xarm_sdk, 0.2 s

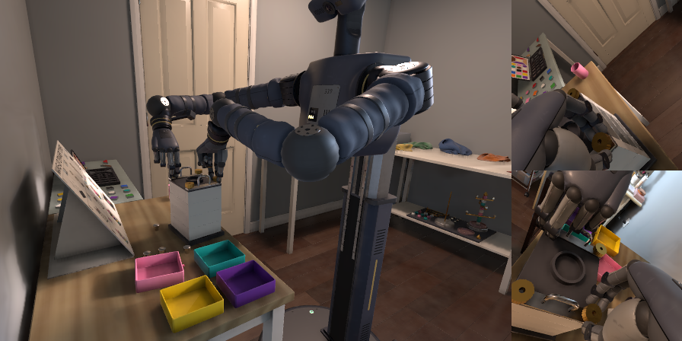R 521 -197 193, -1 -1 -100, -2 100 -1, 18, tips 15 30 124, 23 63 125, 6 63 124, -10 40 61, -21 40 55. L 406 -105 193, 1 1 -100, -2 100 1, 18, tips 16 -31 124, 24 -64 125, 6 -63 124, -10 -40 61, -21 -39 55. Base. Camera 649 680 437, -41 -87 -26, -91 42 3
right.set_servo_cartesian([521.0, -197.4, 192.9, -179.6, -0.5, -178.6])
right.set_gripper_position(160)
right.move_thumb(14.8, 30.3, 124.0)
right.move_index(23.4, 63.4, 125.1)
right.move_middle(6.2, 63.4, 124.2)
right.move_ring(-9.7, 40.1, 60.5)
right.move_little(-20.7, 40.1, 54.8)
left.set_servo_cartesian([405.5, -104.8, 192.8, 179.3, 0.4, -178.6])
left.set_gripper_position(158)
left.move_thumb(15.9, -31.2, 123.8)
left.move_index(23.9, -64.5, 124.9)
left.move_middle(6.3, -63.5, 124.2)
left.move_ring(-9.6, -40.1, 61.3)
left.move_little(-20.6, -39.2, 55.3)
base.move(0.0, 0.0, 0.0)

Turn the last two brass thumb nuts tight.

right.set_servo_cartesian([521.1, -197.0, 193.0, -180.0, -0.1, -202.1])
right.set_gripper_position(27)
right.move_thumb(15.9, 41.1, 121.0)
right.move_index(22.5, 58.6, 123.9)
right.move_middle(6.1, 61.4, 123.6)
right.move_ring(-9.7, 40.6, 58.3)
right.move_little(-20.7, 40.0, 52.9)
left.set_servo_cartesian([405.1, -106.4, 193.3, 179.9, 0.0, -201.9])
left.set_gripper_position(26)
left.move_thumb(15.0, -39.8, 121.0)
left.move_index(23.3, -59.7, 123.8)
left.move_middle(6.3, -60.3, 123.0)
left.move_ring(-9.6, -40.1, 59.3)
left.move_little(-20.6, -39.1, 53.6)
